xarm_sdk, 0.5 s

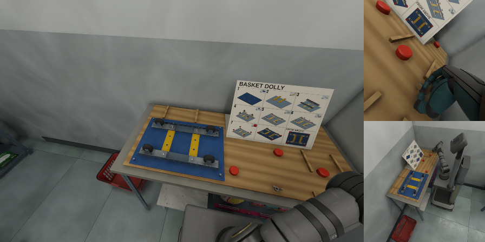R 357 -479 903, 0 0 -100, 100 2 0, 5, tips 15 26 90, 15 50 92, 5 37 57. Base. Head 11 45. Camera 19 173 1494, 69 14 -71, 19 -98 0
arm.set_servo_cartesian([357.3, -479.0, 903.3, 179.9, 0.0, 91.1])
arm.set_gripper_position(53)
arm.move_thumb(14.8, 25.9, 90.3)
arm.move_index(15.3, 49.9, 91.5)
arm.move_middle(5.3, 37.2, 56.8)
base.move(0.0, 0.0, 0.0)
head.move(11.1, 45.0)

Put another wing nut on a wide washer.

arm.set_servo_cartesian([360.9, -391.7, 940.9, 179.8, 0.1, 100.5])
arm.set_gripper_position(21)
arm.move_thumb(14.8, 28.2, 89.0)
arm.move_index(15.6, 47.3, 90.2)
arm.move_middle(5.3, 37.3, 56.9)
